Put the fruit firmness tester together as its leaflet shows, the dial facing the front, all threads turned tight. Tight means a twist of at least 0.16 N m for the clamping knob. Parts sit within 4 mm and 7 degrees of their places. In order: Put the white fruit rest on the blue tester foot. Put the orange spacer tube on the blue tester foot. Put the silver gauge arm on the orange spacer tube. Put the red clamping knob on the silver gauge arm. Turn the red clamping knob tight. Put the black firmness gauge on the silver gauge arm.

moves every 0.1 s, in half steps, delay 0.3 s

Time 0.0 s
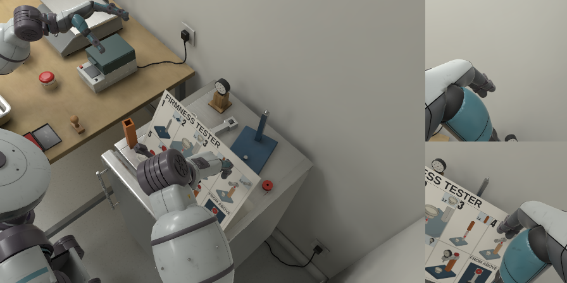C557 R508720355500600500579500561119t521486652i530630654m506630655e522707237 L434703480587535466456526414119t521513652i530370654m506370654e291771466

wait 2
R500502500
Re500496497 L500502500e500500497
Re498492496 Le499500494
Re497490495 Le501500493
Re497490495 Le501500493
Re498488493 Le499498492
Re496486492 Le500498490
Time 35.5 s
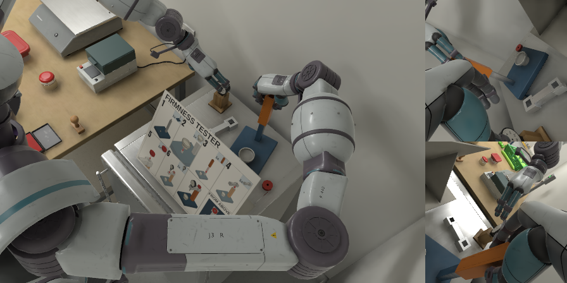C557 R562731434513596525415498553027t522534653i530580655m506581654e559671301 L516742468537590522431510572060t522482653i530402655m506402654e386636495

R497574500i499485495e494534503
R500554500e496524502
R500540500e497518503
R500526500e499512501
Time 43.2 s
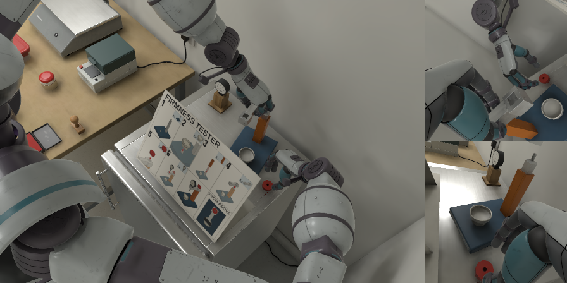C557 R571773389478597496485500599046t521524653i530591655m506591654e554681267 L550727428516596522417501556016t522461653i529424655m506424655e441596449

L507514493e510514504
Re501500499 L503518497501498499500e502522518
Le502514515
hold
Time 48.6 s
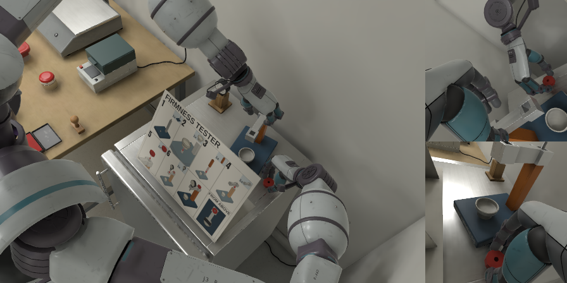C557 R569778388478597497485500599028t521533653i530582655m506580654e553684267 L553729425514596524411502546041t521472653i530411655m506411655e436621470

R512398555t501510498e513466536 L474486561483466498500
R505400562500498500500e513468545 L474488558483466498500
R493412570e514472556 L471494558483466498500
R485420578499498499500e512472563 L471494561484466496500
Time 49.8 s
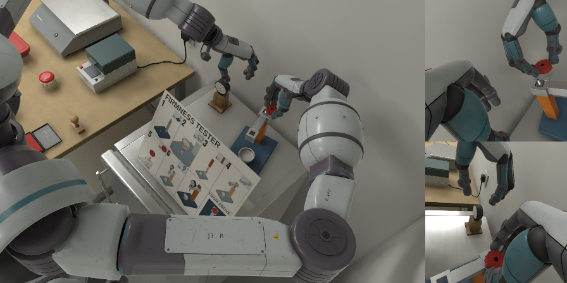C557 R564728430478597494481501598028t521533653i530582655m506580654e560665297 L535723459511599497404510472049t521476653i530407655m506408655e404630489

Rt502510498 L473532556484466499500e468530514
R501502499 L473542556486466498500e469532513
L471552558486466498500e472540512
L472564551486470498500e479546511
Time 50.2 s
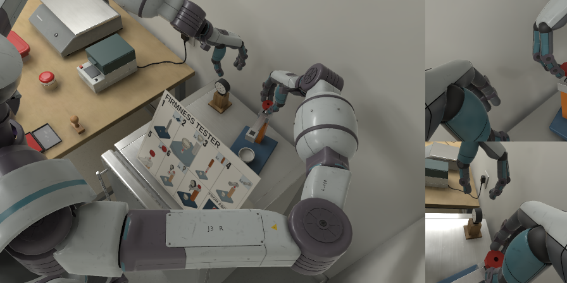C557 R563730434478597495481501598028t521533653i530582655m506580654e560666302 L529727471515598488415507448049t521476653i530407655m506408655e395637493

L480568539489474498500e489546509
L494562521491482498500e500542506
L503550506e510532501
L507532495
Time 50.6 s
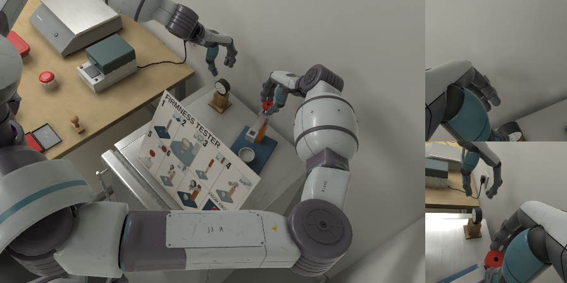C557 R563730434478597495481501598028t521533653i530582655m506580654e560666302 L524738481520596482429501430049t521476653i530407655m506408655e390645496

hold
hold
hold
hold
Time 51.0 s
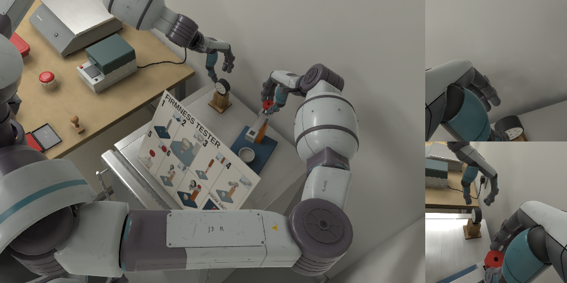C557 R563730434478597495481501598028t521533653i530582655m506580654e560666302 L525747483522596480433500426049t521476653i530407655m506408655e390651496

hold
hold
L500502500
L500502500
hold
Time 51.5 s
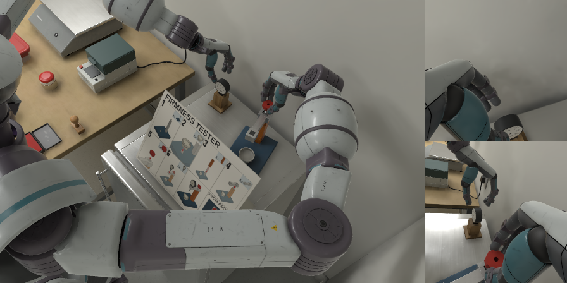C557 R563730434478597495481501598028t521533653i530582655m506580654e559666302 L524747482521596480433500426049t521476653i530407655m506408655e391652496

hold
R501508501
R501514501501502501500
R501520501
R500518500
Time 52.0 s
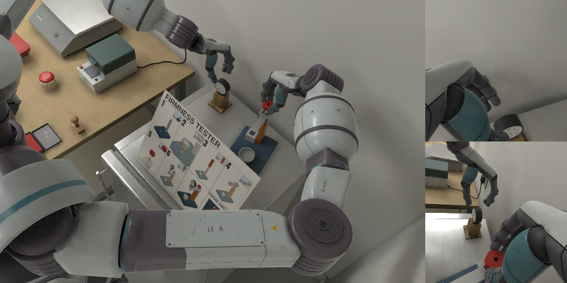C557 R563730434478597495481501598028t521533653i530582655m506580654e559666302 L524747483521596480433500426049t521476653i530407655m506408655e391652496

R500516500
R500514500501502499500
R500508500501514499500
R499504499500528500500t502512497e502480474
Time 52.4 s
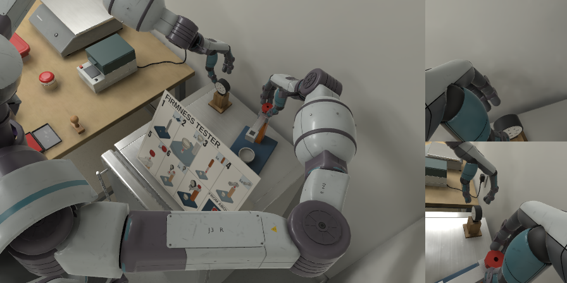C557 R563734434477597496482500598028t521533653i530582655m506580654e559668302 L524747482521596480433500426049t521476653i530407655m506408655e391652496

R499504499500538500500t502514496i499491497m500498499
R499504499500540500500t503515496i499490497
R499504499500538500500t503516496i499489497
R499502499500538500500e499466483
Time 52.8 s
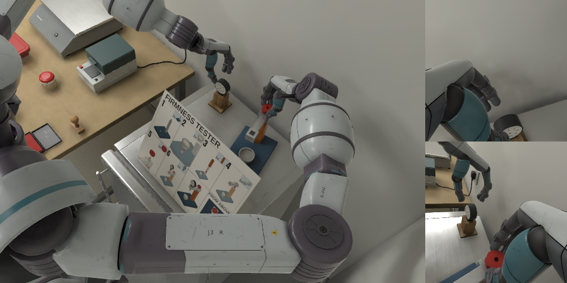C557 R563735434478597499494500600028t521532653i530582655m506580654e559667300 L524747482521596480433500426049t521476653i530407655m506408655e391652496

R499502499500538500500
R497504500500538500500
R497504500500538500500
R497502500500536500500
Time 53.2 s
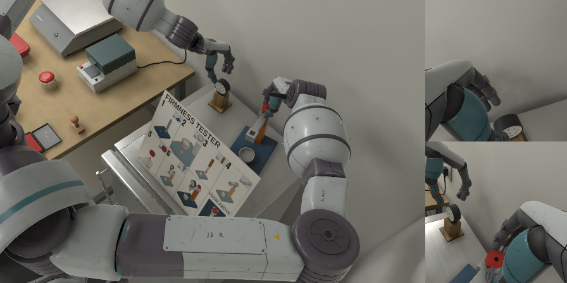C557 R563735434478597505522500598028t521533653i530582654m506580653e560661295 L524747482521596480433500426049t521476653i530407655m506408655e391652496

R497502500499524499500
Re500490503
hold
R499502501500500500500
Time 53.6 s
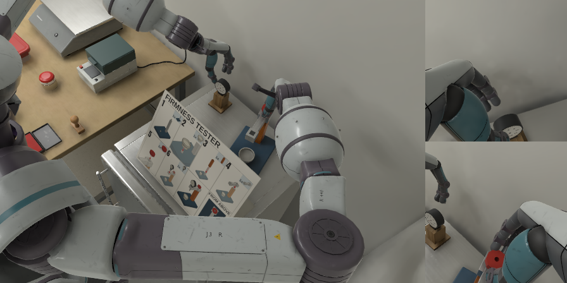C557 R563735434479597510546500589028t520533652i529582654m506580653e559656293 L524747482521596480433500426049t521476653i530407655m506408655e391652496

Rt503512498i500492498
Rt501504500i500497500m500499500
R499500501t500499500i500501500m500501500
hold
R499500501499500499500t500499500i500501500m500501500
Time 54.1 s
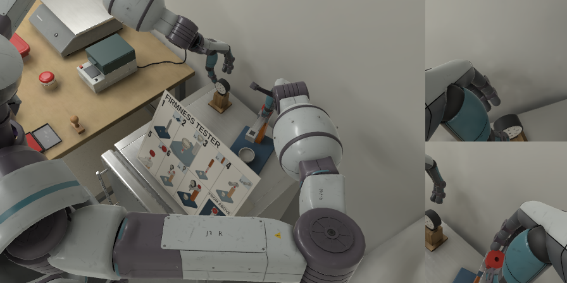C557 R563735434480597511547500588029t520532653i530582655m505580654e559655293 L524747482521596480433500426049t521476653i530407655m506408655e391652496

R496502502494500489500i500501500m500501500
R492502503488500478500t501499500i500502500m500502500
R490502505485500472500i500501500
R493500507486500474500e497474535
R500500508491500481500t500501500
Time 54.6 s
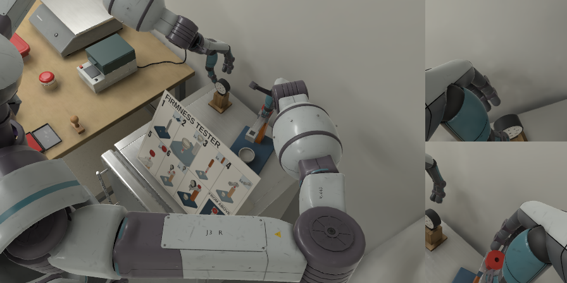C557 R563735434483598509547500588032t519530653i530584655m505582654e559654294 L524747482521596480433500426049t521476653i530407655m506408655e391652497

R503500511497498492500
R490502523499494499500
R472500534500490500500t500504499
R462502514500488500500t501506499
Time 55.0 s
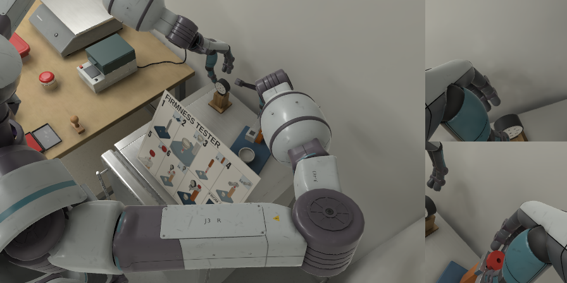C557 R562735435499600500547500588035t520528653i530585655m505583654e559650300 L524747483522596480433500426049t521476653i530407655m506408655e391652496

R474502481500486500500t501507499
R506500464500486500500t501503500i500501500m500501500e501494460
R537498463501488501500t501499501m500502501e500494462
R557500468501488501500m500501500e500498465
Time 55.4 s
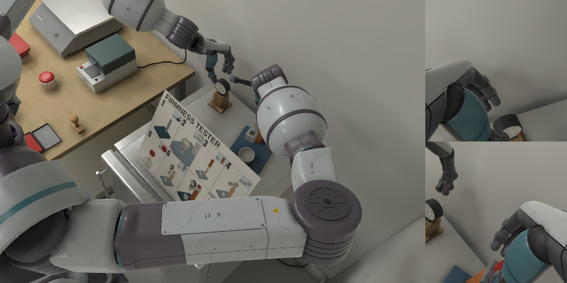C557 R558735439500600500542500591034t520529653i530585655m505583654e559650304 L524747482521596480433500426049t521476653i530407655m506408655e391652496

R563502473500488500500m500497499
R547504502499486501500t500499500
R525502529499488501500i499495499
R487500532500488500500i500497499
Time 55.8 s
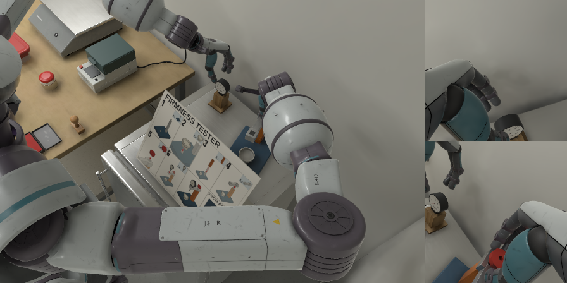C557 R562735432501600500533499594037t521531653i530588655m505588655e559650297 L524747483522596481433500426049t521476653i530407655m506408655e391652496

R458498519501488499500i500499500m500501500
R443498515501486499500t501500500e499494516
R441498519500486500500t505503500i500501500
R455498502500488500500t506506499
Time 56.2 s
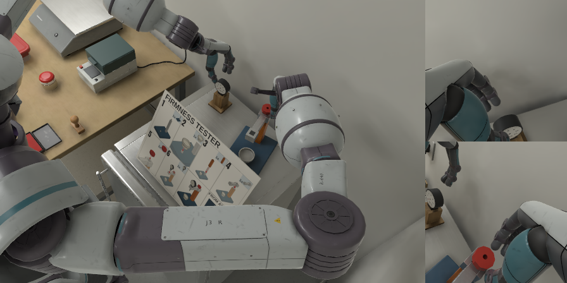C557 R568736435500600500525500597036t520530653i529586654m506585654e559651299 L525747482521596480433500426049t521476653i530407655m506408655e391652496

R479502475500488500500t504507499
R519502468501488501500t501502500
R546500477500486503500t499500500
R563500485499486501500
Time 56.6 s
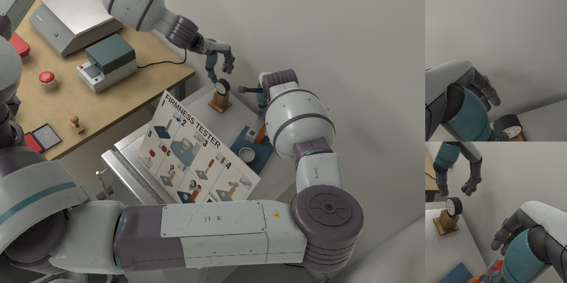C557 R557735437501600500515500599037t522528653i530586654m505586654e559650301 L524747482522596481433500426049t521476653i530407655m506408655e391652496

R565502492500488500500m500497500e500512497
R543504515500488500500i500497500e501510520
R516500536500488500500i500495499
R478502526500488500500
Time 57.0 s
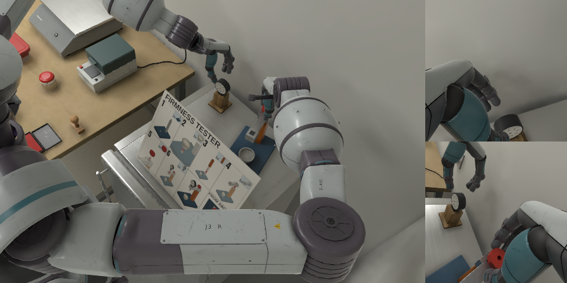C557 R563735432500600500505500600038t522530653i530589655m506587654e559653296 L524747482522596481433500426049t521476653i530407655m506408655e391652496

R455500505500488500500
R441496500500488500500
R438498503500486500500i500501501
R457498490500486500500t505506500e500498492
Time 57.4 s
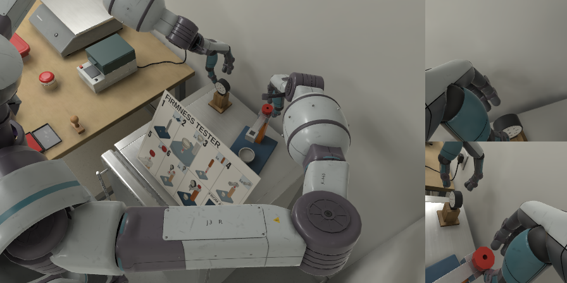C557 R567736436500600500497500600036t521530653i530586654m506586655e559655301 L524748482521596480433500426049t521476653i530407655m506408655e391652496

R488500472500488500500t503507500e500502473
R525500476500488500500t501503500e500510476
R549502491500488503500t499500500e501522496
R565500503500486503500e501524514
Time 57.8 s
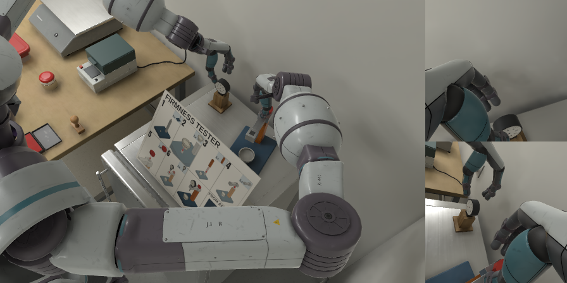C557 R557736435501600500487500599038t521528653i530586655m506586655e559655300 L524747482521596481433500426049t521476653i530407655m506408655e391652496

R564502510500488500500
R537502528499488499500t500499500
R503502538499488499500i499495499
R470500521500486500500i500498499
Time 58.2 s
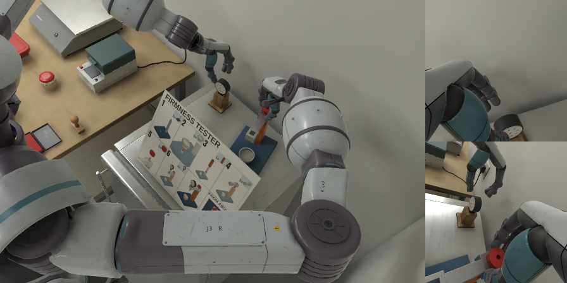C557 R564736433500600501478499598037t522531653i530589655m506586655e560658298 L524747482521596480433500426049t521476653i530407655m506408655e391652496

R454498491500488500500e501496490
R441500481500488500500i500501500e502494483
R440500485500488500500e501496490
R462500479500486500500t505506500e499502483
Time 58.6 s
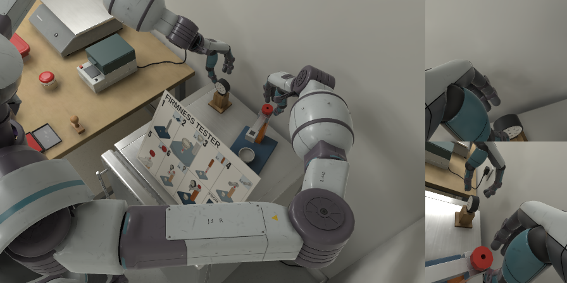C557 R567736438500600500469500595036t521530653i530585655m506586655e559661305 L524747483521596480433500426049t521476653i530407655m506408655e391652496

R497498470500486500500t503507499e500506473
R529500483501488501500t501503500e500512492
R544504502500488503500t499500500
R535500518
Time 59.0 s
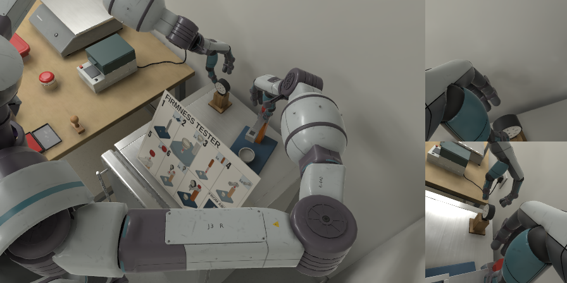C557 R557736434501600500460500592038t521528654i530586654m506586655e560660301 L524747482521596481433500426049t521476653i530407655m506408655e391652496

R512504517
R498504511499500499500i500499500
hold
hold
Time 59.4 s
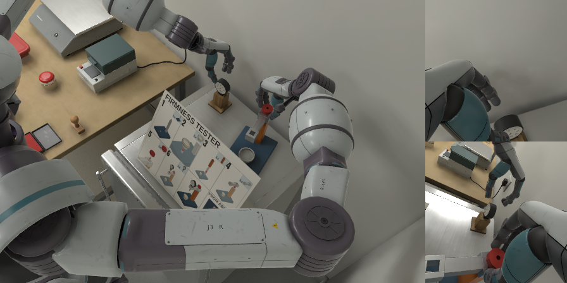C557 R563736433500600501453499588036t522530653i530587655m506586655e559663302 L524747483522596481433500426049t521476653i530407655m506408655e391652496

hold
R494500503
R488498508
R466498504
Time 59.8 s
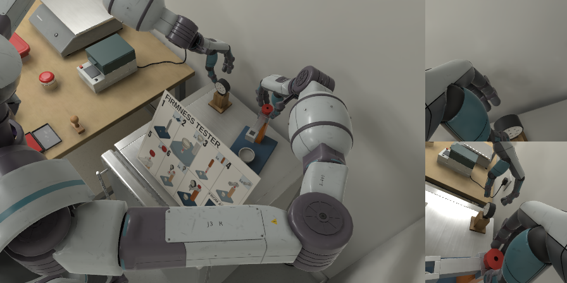C557 R563736434500600500453500588037t521529654i530586655m506586655e559663304 L524747483522596480433500426049t521476653i530407655m506408655e391652496

R450498495t502504499
R464498477t503507499e502492474
R497500468t503508499e502494469
R530500482t501503500e501502487
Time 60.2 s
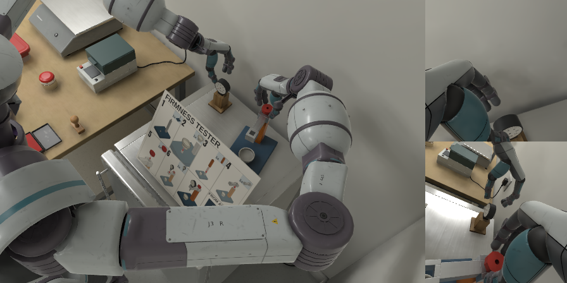C557 R561736435500600500453500588042t519524654i530586655m506586655e559663304 L525747482521596480433500426049t521476653i530407655m506408655e391652496

R548502507t500499500e501508514
R560502523e500510533
R560502526t499498500m500497499e499510537
R531500534e497504538
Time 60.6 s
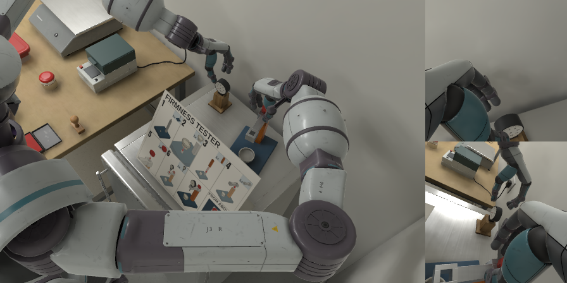C557 R558736430501600501453500588035t522532653i530586655m506587655e560662299 L524747482522596480433500426049t521476653i530407655m506408655e391652496

R497500535i500495499e497500535
R468502511500500500500i500498500e499496507
R457498482e502490474
R445498474
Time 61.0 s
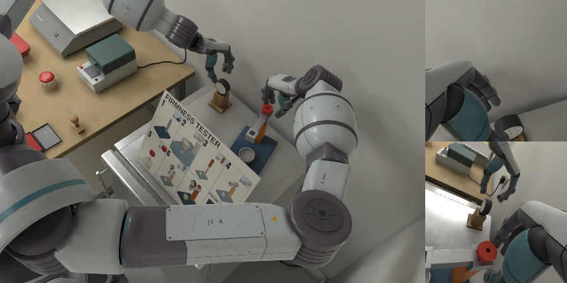C557 R568736436500600500453499588037t521530653i530588655m506586655e559664306 L524747483521596480433500426049t521476653i530407655m506408655e391652496

R440500480t504503500
R462500476t505506500
R497498470t503507500
R532502483t500502500
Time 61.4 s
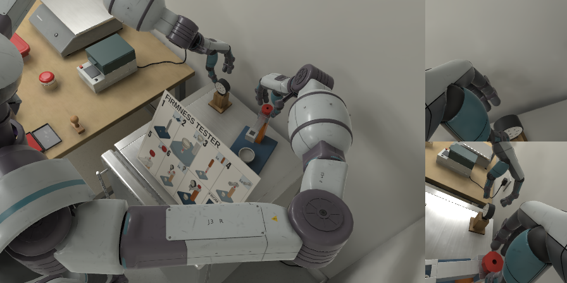C557 R561736435500600500453500588041t518525653i530586655m506586654e560662304 L524747482521596480433500426049t521476653i530407655m506408655e391652496

R550502505t499500500e499504516
R559502522t499499500e500504533
R560502526e499504537
R531504534t500499500
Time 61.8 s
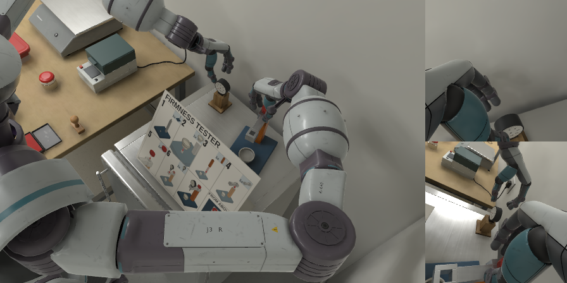C557 R558736431500600501453500588035t522531653i530586655m506587655e560663299 L524747483522596480433500426049t521476653i530407655m506408655e391652496

R499498537
R467498513
R457500482
R447498472
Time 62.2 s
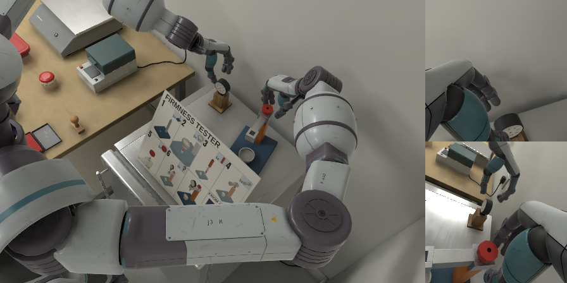C557 R568736436499600500453499588036t522530653i530588655m506586654e559664306 L524747483521596480433500426049t521476653i530407655m506408655e391652496

R440500480t504503500e502486474
R462500476t504506500
R497500470t503507499
R532500483t500502500
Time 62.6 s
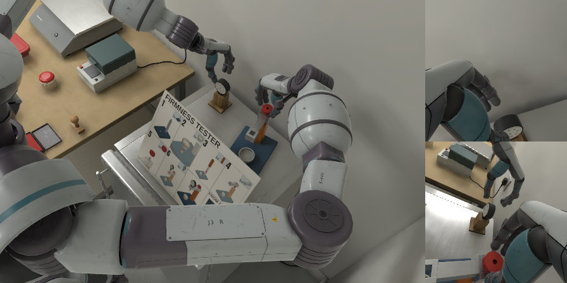C557 R561736435500600500453500588041t518525654i530586655m506586654e560663304 L525747482521596480433500426049t521476653i530407655m506408655e391652496

R550502505t500499500
R559500522
R560502526t499499500e499504537
R531502534
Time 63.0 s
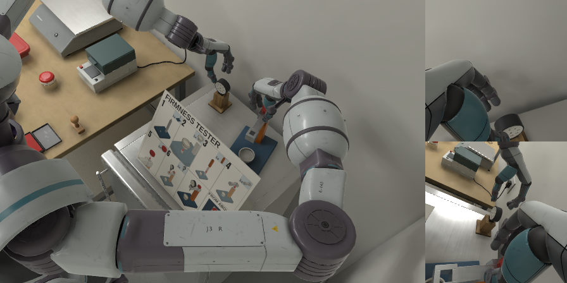C557 R558736431500600501453500588035t522531653i530586655m506587655e560662299 L524747483522596480433500426049t521476653i530407655m506408655e391652496

R497502535
R467500513i500498499
R457498482
R447498472e501484466
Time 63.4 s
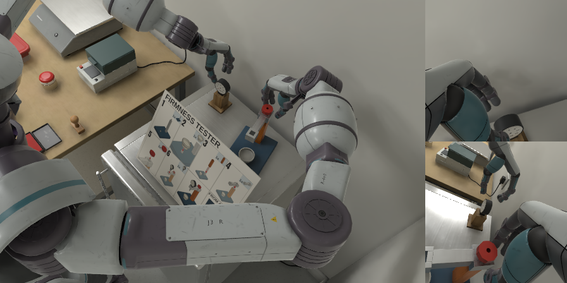C557 R568736436499600500453499588037t521530653i530588655m506586654e559664306 L524747483521596480433500426049t521476653i530407655m506408655e391652496

R441498478t505503500i500501500
R464498477t505506499
R499500472t504506499
R531502485t500502500
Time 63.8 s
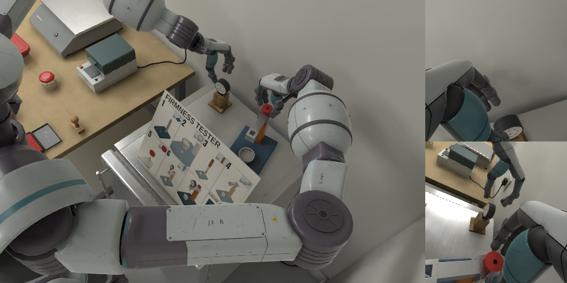C557 R561736435500600500453500588040t517525654i530585654m506586654e560663304 L525747482521596480433500426049t521476653i530407655m506408655e391652496

R548500507t499499500
R560502520e500506533
R559502525
R531502534
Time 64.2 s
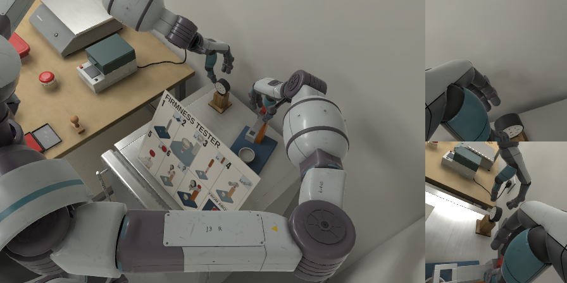C557 R558736431500600501453500588035t523531653i530586654m506587655e560662299 L524747483521596480433500426049t521476653i530407655m506408655e391652496

R497502535i499495500
R469500513
R457498482i500499500e502486474
R445498474e501484466
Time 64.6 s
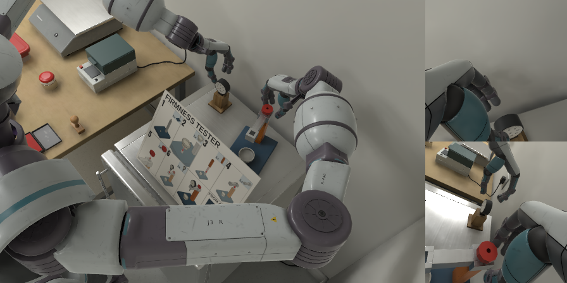C557 R568736436499600500453499588037t522529653i530588655m506586654e559664306 L524747483521596480433500426049t521476653i530407655m506408655e391652496

R440498480t504503500e502486474
R462500476
R499500469t503507500
R531502485t500502500
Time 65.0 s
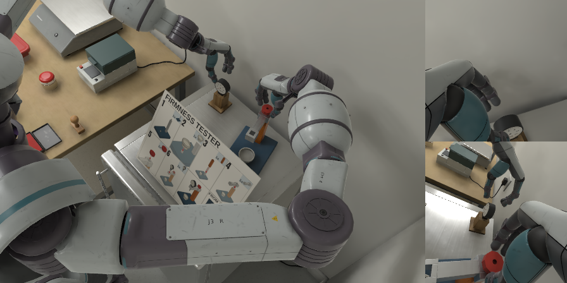C557 R561736435500600500453500588040t518525653i530585655m506586654e560662304 L525747482521596480433500426049t521476653i530407655m506408655e391652496

R546502507
R532504519t499499500
R513502518
hold
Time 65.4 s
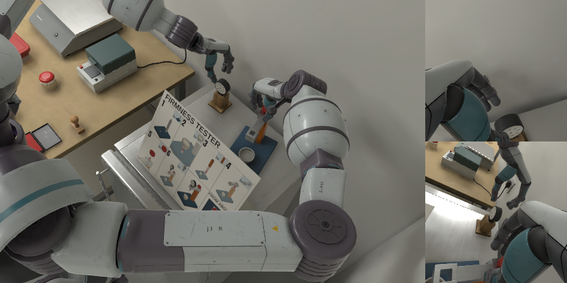C557 R558736431500600501453499588035t522531653i530586654m506587655e560662299 L524747483522596480433500426049t521476653i530407655m506408655e391652497

R497500503
hold
R500500500
hold
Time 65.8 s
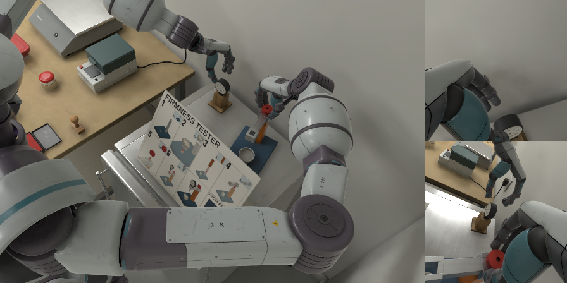C557 R562736434499600500453499588036t521530653i530586655m506586654e560663303 L524747483521596480433500426049t521476653i530407655m506408655e391652497

R499500507
R493500510
R472500507e499488504
R455500496
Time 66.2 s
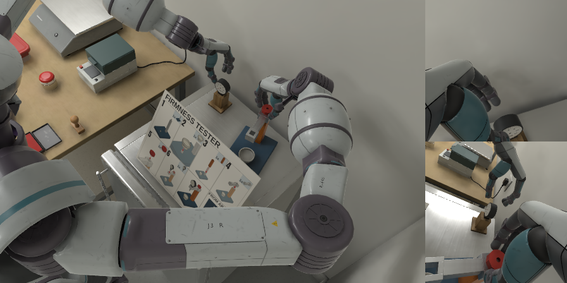C557 R562736434500600500453499588036t521530653i530586655m506586654e560663303 L524747482521596480433500426049t521476653i530407655m506408655e391652496

R467500480t501505499
R497500468t501506499
R530500482
R548500507t500501500
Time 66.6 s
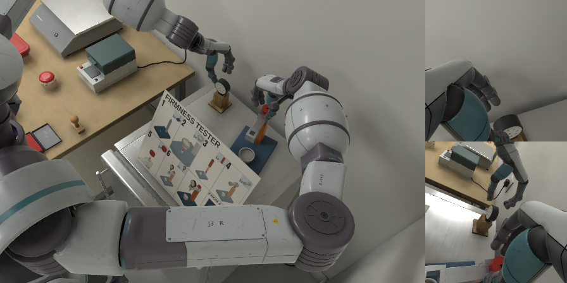C557 R558736434500600500453500588040t520525654i530586655m506586654e559662303 L525747482521596480433500426049t521476653i530407655m506408655e391652496

R559502522t500499500e500506533
R560504526e499504537
R531502534
R497502535
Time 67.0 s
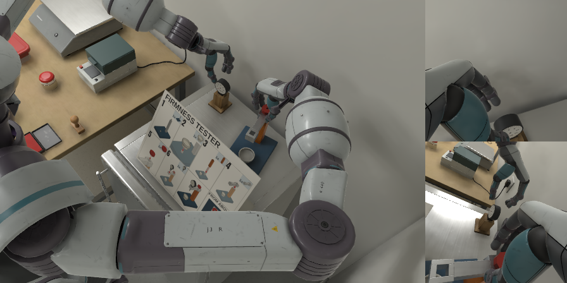C557 R561736431500600501453499588036t521531653i530586655m506589655e560663301 L524747482522596481433500426049t521476653i530407655m506408655e391652496

R468500511
R457498482
R445498474e504484466
R440500480t504503500
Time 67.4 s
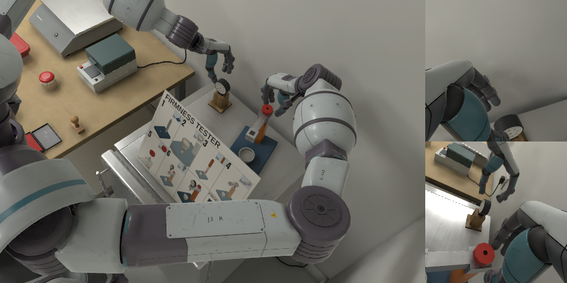C557 R567737438499600500453499588036t521530653i530586655m506586654e559664308 L524747483521596480433500426049t521476653i530407655m506408655e391652496

R462500476t505506500
R497498470t503507500
R531500485
R548504507t500501500
